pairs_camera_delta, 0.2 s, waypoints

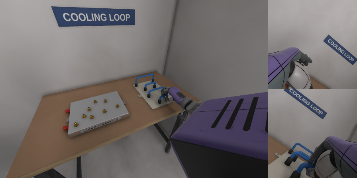R 190 43 619, -31 17 94, -28 -96 8, 9, tips 15 35 124, 21 60 126, 4 60 125, -13 57 122. L -308 26 196, 65 -21 73, 72 48 -50, 96, tips 15 12 123, 21 -106 124, 4 -106 125, -13 -107 122. Camera 458, 0 -81 -58

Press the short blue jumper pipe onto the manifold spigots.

R: position x=+0 y=+1 z=+1 rotation rx=-0.1 ry=+0.0 rz=+0.1 grip=-9 thumb thumb_x=+2 thumb_y=+18 thumb_z=-7 index index_x=-1 index_y=-10 index_z=-4 middle middle_x=+0 middle_y=-4 middle_z=-1 ring ring_x=+0 ring_y=-4 ring_z=-2 | L: position x=+0 y=+0 z=+0
